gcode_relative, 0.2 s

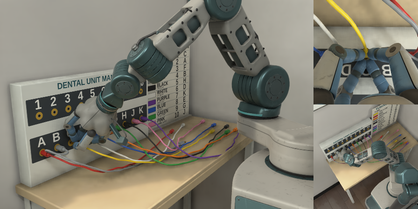R 595 205 922, 71 0 -71, 50 71 50, 6, tips 0 -15 156, 17 0 157, 0 10 154, -9 0 153. Camera -70 745 1212, 58 -79 -23, -81 -59 -1

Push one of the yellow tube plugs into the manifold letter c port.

G91 G1 X5.2 Y0.2 Z0.4 A0.0 B0.0 C0.0 S0.0
